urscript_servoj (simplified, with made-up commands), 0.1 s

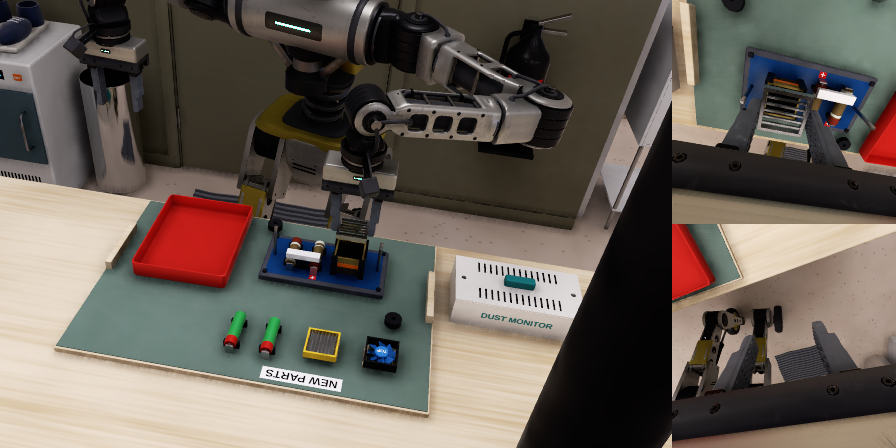R joints 129 66 -117 130 108 -88 50, 324 -246 1024, 0 0 -100, 17 -98 0, 60. L joints 87 63 -81 118 91 -96 69, 385 257 970, 0 0 -100, 26 -97 0, 49. Torso joints 401. Camera 1172 513 1614, -74 -27 -62, -40 91 8
right: servoj([2.2586, 1.1437, -2.0353, 2.2607, 1.8872, -1.5325, 0.8726])
right: rq_move(115)
left: servoj([1.5115, 1.1034, -1.4169, 2.0544, 1.5955, -1.6688, 1.2112])
left: rq_move(141)
set_torso([0.401])

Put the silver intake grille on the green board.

left: servoj([1.4835, 1.0591, -1.4456, 1.9327, 1.5493, -1.6287, 1.1317])
left: rq_move(149)
